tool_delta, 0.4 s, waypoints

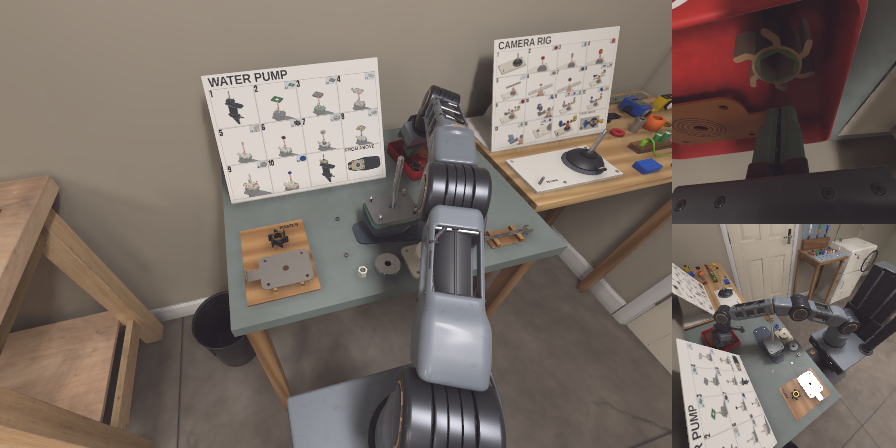R 211 549 772, -16 91 37, -92 0 -38, 1. Base. Head -14 49. Camera 590, 0 75 66, 100 0 0

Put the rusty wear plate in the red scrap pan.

R507500515501500500499
